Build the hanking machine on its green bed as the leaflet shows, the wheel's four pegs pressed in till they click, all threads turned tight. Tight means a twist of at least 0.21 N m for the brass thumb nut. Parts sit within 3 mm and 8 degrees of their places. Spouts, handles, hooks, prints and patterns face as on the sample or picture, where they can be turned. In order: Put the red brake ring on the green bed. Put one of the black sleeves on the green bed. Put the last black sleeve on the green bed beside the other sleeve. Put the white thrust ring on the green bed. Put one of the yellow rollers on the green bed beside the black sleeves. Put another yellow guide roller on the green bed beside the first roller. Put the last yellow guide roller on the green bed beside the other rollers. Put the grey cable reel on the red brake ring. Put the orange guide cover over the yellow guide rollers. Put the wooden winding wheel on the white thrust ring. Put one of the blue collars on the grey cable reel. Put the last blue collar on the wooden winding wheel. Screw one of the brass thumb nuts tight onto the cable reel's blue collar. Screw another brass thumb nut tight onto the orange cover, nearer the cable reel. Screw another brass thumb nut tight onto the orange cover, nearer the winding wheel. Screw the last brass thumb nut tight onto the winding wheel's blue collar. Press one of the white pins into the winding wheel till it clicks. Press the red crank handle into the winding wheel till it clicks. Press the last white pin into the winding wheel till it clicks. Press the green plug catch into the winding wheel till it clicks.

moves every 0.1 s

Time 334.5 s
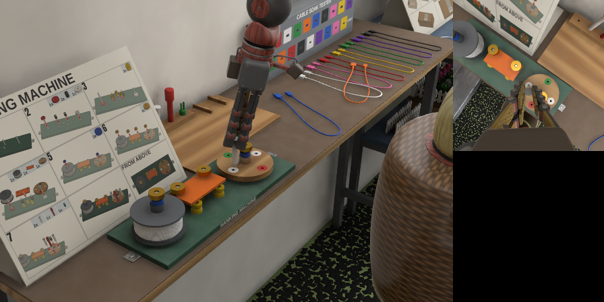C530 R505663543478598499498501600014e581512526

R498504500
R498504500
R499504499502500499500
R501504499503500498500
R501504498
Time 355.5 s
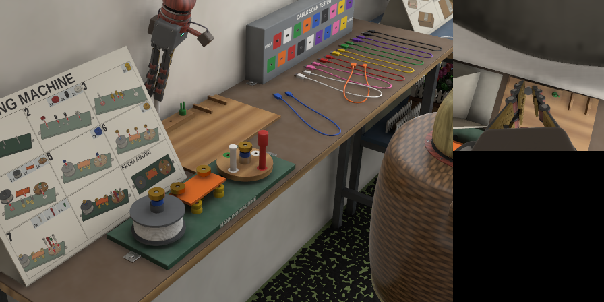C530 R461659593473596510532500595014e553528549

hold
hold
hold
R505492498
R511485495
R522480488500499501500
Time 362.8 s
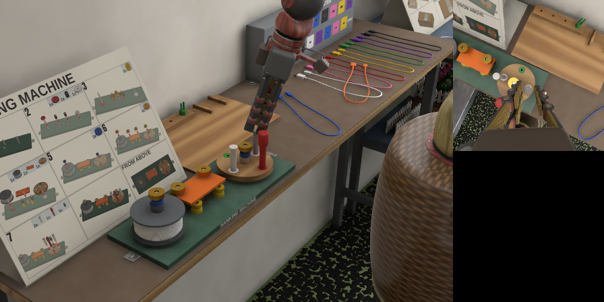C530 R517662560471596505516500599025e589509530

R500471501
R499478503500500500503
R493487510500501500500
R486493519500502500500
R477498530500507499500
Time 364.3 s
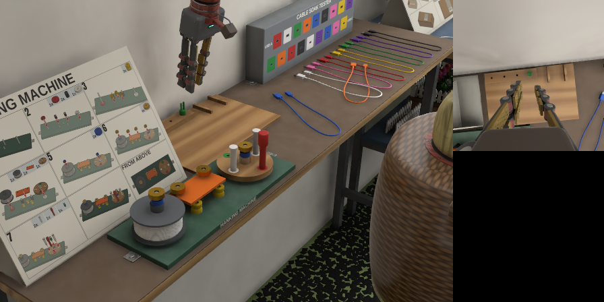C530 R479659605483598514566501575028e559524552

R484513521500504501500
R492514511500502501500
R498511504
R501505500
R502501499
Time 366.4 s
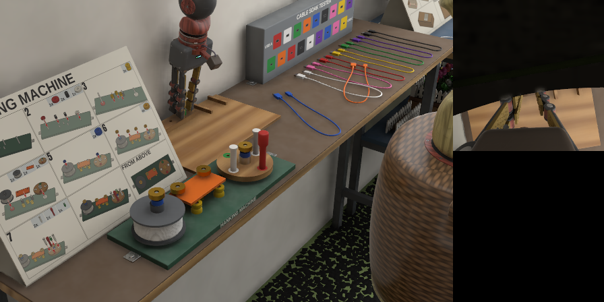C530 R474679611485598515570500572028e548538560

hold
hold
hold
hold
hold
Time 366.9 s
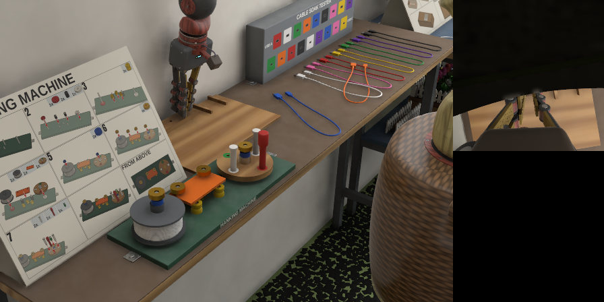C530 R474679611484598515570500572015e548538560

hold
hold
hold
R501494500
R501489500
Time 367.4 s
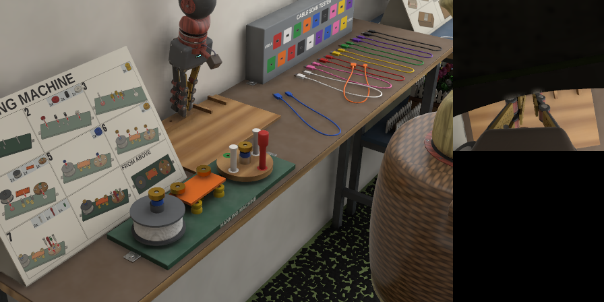C530 R474678611484598515570500572014e548537560

R501485500
R502484500
R502482500
R501480501
R501483501
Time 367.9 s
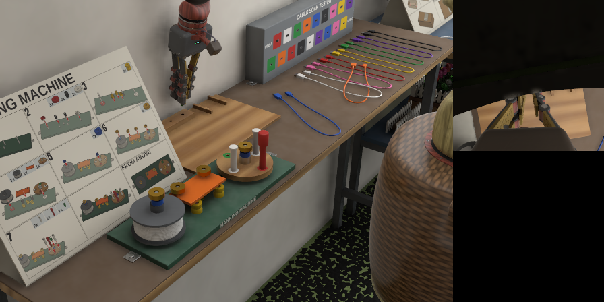C530 R474669611484598515570500572014e551533558

R501488500
R502493500
hold
hold
hold
R503493497
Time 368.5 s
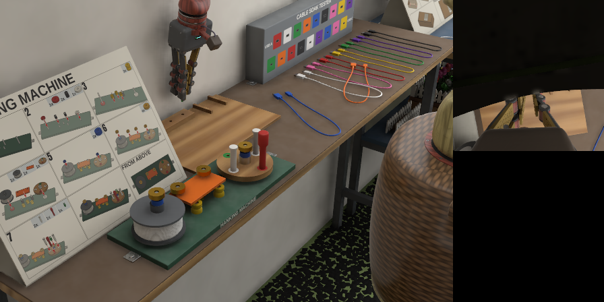C530 R474667611485598515570500572014e552532557

R505487491
R511483480500499500500
R517484469
R522486460500499500500
R524488456499499500500
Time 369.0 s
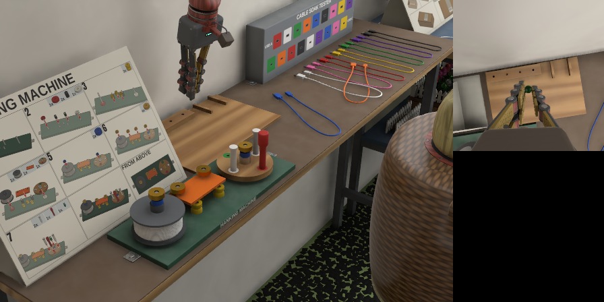C530 R482661596484597515569500573014e559523549

R525490453499498499500
R525491453499498499500
R525493454499498499500
R525493455
R524494456499499499500
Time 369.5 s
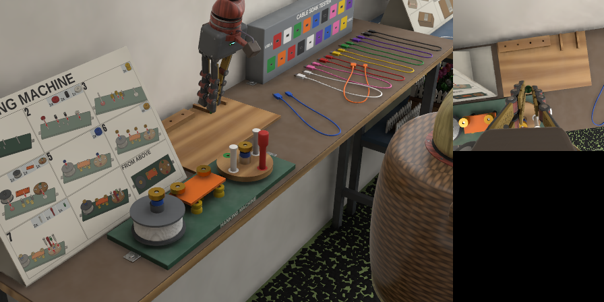C530 R494657572484598515567500575014e570514536

R522495459499499500500
R519497465499499500500
R516500472
R511505482
R506509490
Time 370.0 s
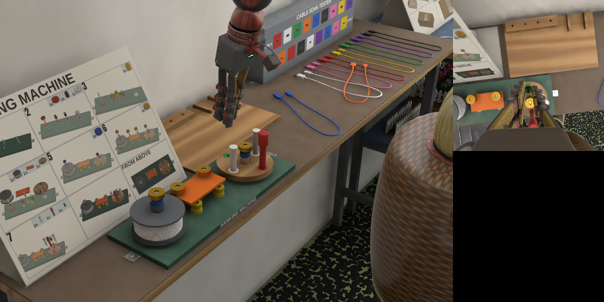C530 R502658558484598514566500575014e577510528

R503516496
R502520499
R502518500
R502512500
R502505500
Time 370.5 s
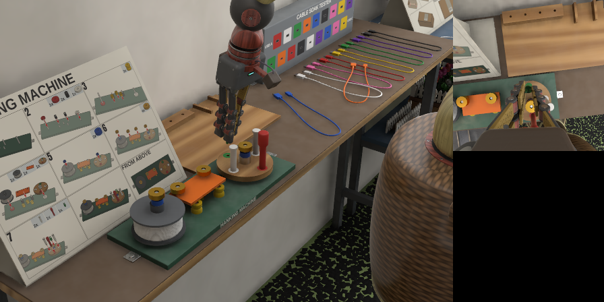C530 R502667557484598514566500575014e571514529

R502501500
hold
hold
R502502500499500499500
R503507499
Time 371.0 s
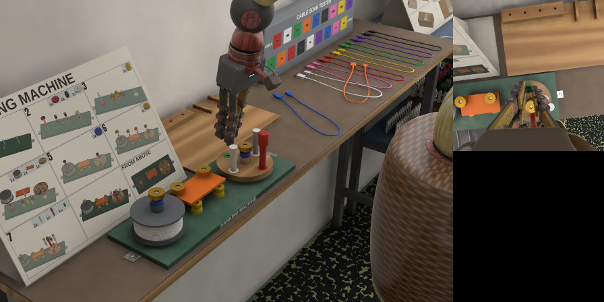C530 R502668557485598513566500575014e570515530

R503510499499500499500
R503510499499500499500
R502507500
R500505501
R499504502
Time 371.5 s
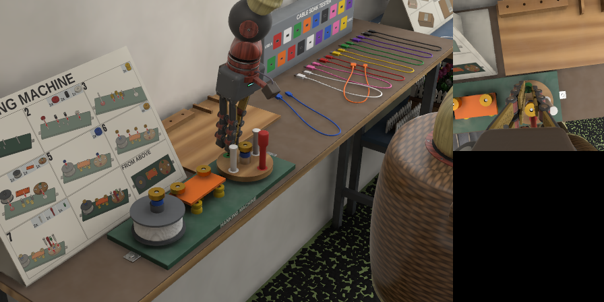C530 R502673557486598512566500575014e567517531

R499504503
R500504502499500499500
R500503501498500497500
R500504500
R500504500499500499500
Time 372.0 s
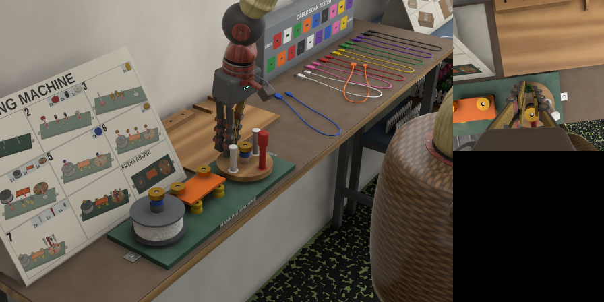C530 R501676557489599510566500575014e563519533

R501502500
hold
hold
hold
R502502501
R502504500
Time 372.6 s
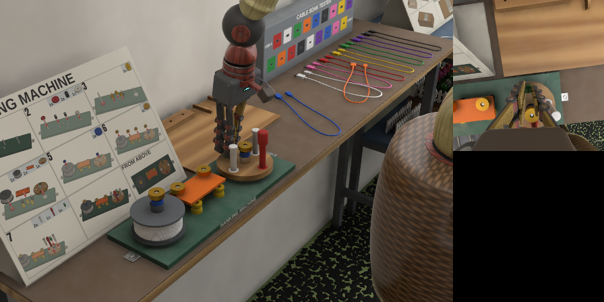C530 R501676557489599510566500575014e562520533

R502507500
R502509500
R503512500
R503514500
R503513500
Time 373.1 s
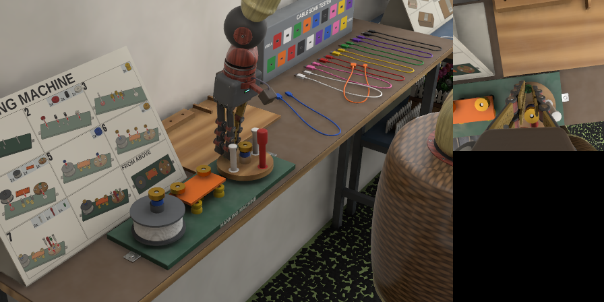C530 R501677557488599510566500575014e562521533

hold
hold
R503508500
R503505500500500500500
R503501500501500501500
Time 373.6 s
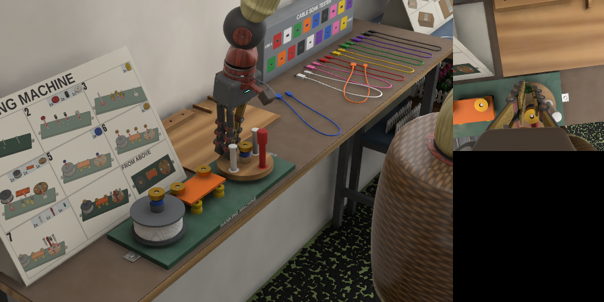C530 R501677557488599511566500575014e562521533

R503498499501501503500
R503498500501502502500
R503498501501504501510
hold
hold
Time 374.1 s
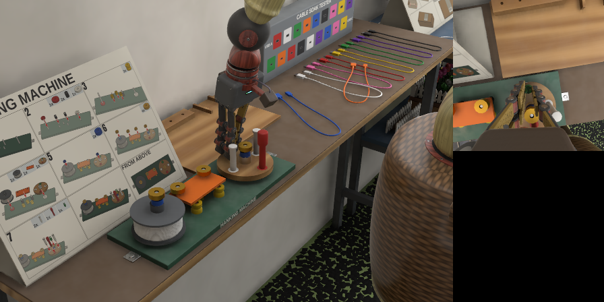C530 R502677557486598513569500573014e564520532

hold
hold
hold
hold
hold
R501497500
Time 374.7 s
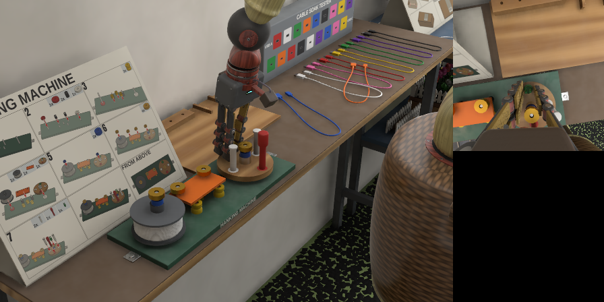C530 R502677557486598513569500573024e564520532

R501492500
R501487500499500500516
R501482500
R502478501500500500500
R502472500
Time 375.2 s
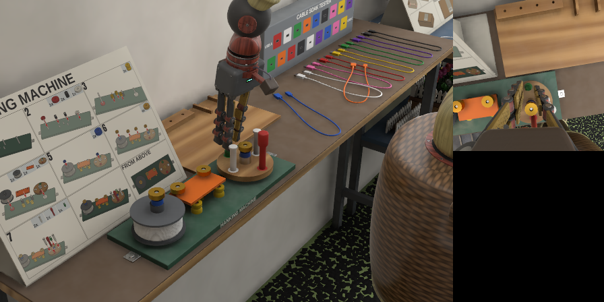C530 R502669557486598512569500573027e568516531

R501466500
R500460500
R501457501
R501461501
R501468501
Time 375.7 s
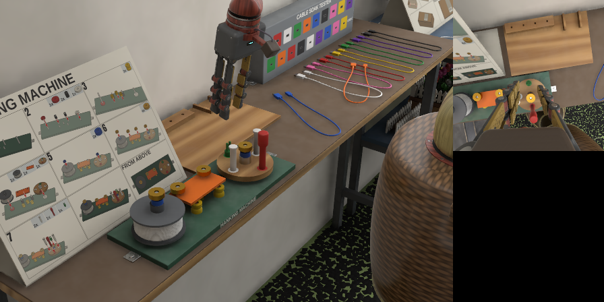C530 R502650557486598512569501573040e581508527

R501478500
R500485500
R501492500
hold
hold
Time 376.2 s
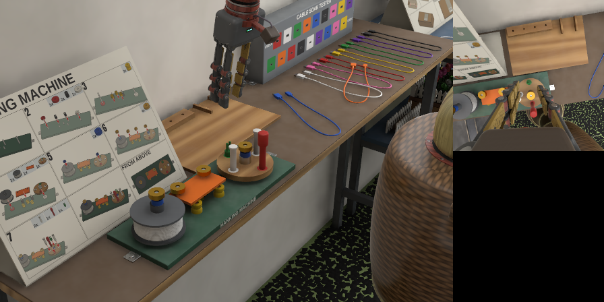C530 R502645557486598512569500573040e584506526

hold
hold
hold
hold
hold
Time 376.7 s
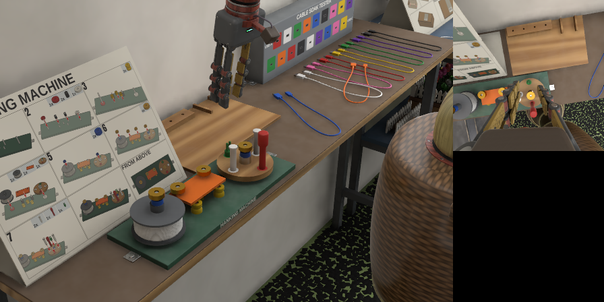C530 R502645557486598512569500573040e584506526

hold
hold
hold
hold
hold
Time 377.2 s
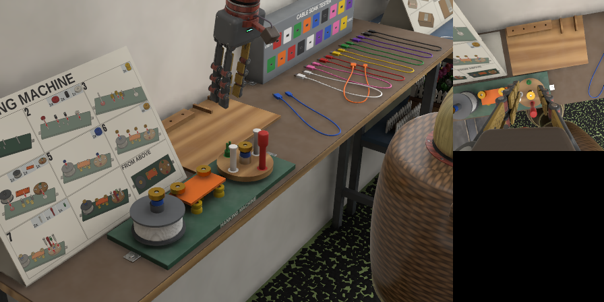C530 R502645557486598512569500573040e584506526

done
